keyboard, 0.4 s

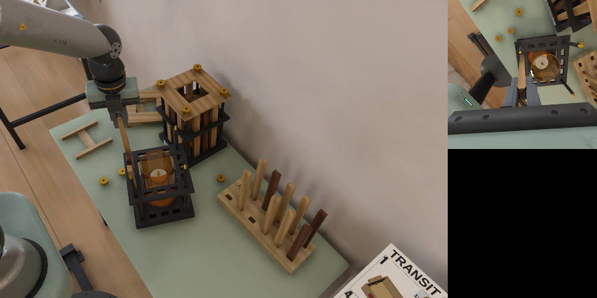R -217 638 583, 0 100 -1, 97 0 23, 11. Base. Camera 985, 5 78 62, 100 -6 0

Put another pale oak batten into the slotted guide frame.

> f49 x11
